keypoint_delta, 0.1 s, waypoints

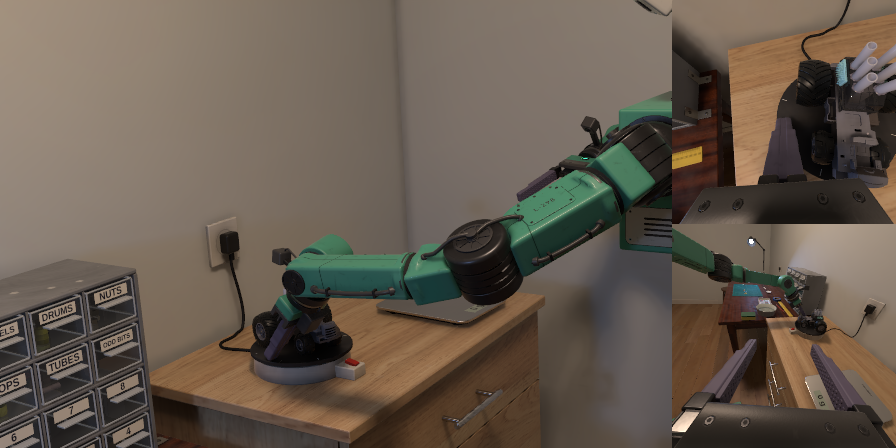R 349 368 1705, -78 29 -55, -58 -3 81, 80. L -146 559 1519, -46 78 43, 68 0 73, 0. Camera 614, -2 22 97, 100 7 0

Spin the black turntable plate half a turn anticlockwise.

R500500500 L536499491495502494492502485
